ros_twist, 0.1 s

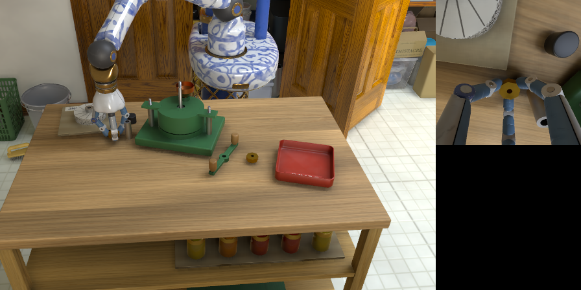R 510 -379 18, -1 0 -100, 27 96 0, 26, tips 0 -20 147, 20 11 147, -18 11 146. Base. Camera 1601 -176 761, -80 8 -59, 8 100 2

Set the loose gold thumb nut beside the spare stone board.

twist: {linear: {x: 0.000, y: 0.000, z: 0.000}, angular: {x: 0.00, y: 0.00, z: 0.04}}
gripper: {position: 0.026}
thumb: {thumb_x: 0.000, thumb_y: -0.037, thumb_z: 0.011}
index: {index_x: 0.046, index_y: 0.027, index_z: 0.016}
middle: {middle_x: -0.042, middle_y: 0.026, middle_z: 0.011}
cmd_vel: {linear: {x: 0.000, y: 0.000}, angular: {z: 0.00}}
